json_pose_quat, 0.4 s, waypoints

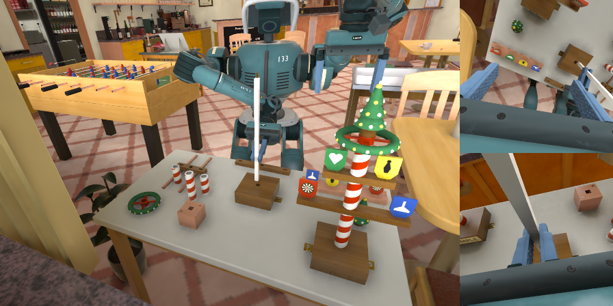R 482 -2 156, 86 -14 -50, -17 -99 -1, 11. L 530 207 385, 0 0 -100, 0 -100 0, 110. Base. Camera 1142 64 550, -85 -19 -49, -19 98 -5
{"right": {"position": [0.482, -0.002, 0.156], "rotation": [0.039, 0.862, -0.074, 0.499], "gripper": 0.011}, "left": {"position": [0.530, 0.207, 0.385], "rotation": [0.000, -1.000, -0.001, 0.000], "gripper": 0.110}, "base": [0.000, 0.000, 0.000]}

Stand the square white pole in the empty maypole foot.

{"right": {"position": [0.477, 0.001, 0.147], "rotation": [0.051, 0.861, -0.090, 0.498], "gripper": 0.000}, "left": {"position": [0.530, 0.206, 0.385]}}
